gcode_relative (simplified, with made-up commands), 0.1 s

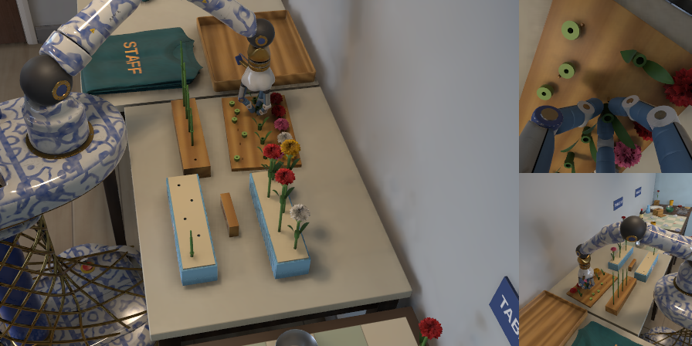R 606 -35 44, 0 0 -100, 90 -43 0, 8, tips 0 -11 146, 11 6 146, -11 6 146. Base. Camera -184 -1195 1225, 40 57 -72, 84 -54 4

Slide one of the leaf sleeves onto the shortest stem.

G91 G1 X-10.2 Y-9.5 Z12.6 A0.0 B0.0 C0.0 S0.0
